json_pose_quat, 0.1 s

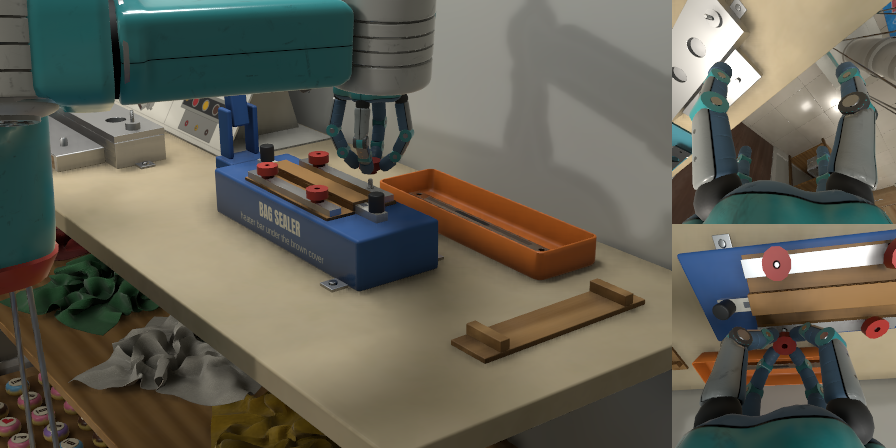R 529 -150 107, -1 0 -100, 82 57 -1, 21, tips 0 -17 123, 18 0 123, 0 17 123, -16 0 123. L 339 337 190, 0 0 -100, 0 -100 0, 126, tips 0 73 123, 73 0 123, 0 -73 123, -73 0 123. Camera -275 -1090 495, 58 73 -35, 78 -63 -2
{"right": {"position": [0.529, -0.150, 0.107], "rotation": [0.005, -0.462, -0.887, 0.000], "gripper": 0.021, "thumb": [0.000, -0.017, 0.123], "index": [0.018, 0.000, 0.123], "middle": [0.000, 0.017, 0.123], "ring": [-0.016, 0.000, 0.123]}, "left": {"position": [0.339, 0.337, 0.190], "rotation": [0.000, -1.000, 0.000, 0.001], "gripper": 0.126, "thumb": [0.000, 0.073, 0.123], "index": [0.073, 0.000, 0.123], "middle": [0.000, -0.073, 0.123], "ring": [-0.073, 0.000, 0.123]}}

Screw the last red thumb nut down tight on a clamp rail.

{"right": {"position": [0.529, -0.150, 0.104], "rotation": [0.007, -0.440, -0.898, -0.001], "gripper": 0.006, "thumb": [0.000, -0.009, 0.119], "index": [0.005, 0.000, 0.117], "middle": [0.000, 0.005, 0.117], "ring": [-0.003, 0.000, 0.117]}, "left": {"position": [0.339, 0.336, 0.190]}}
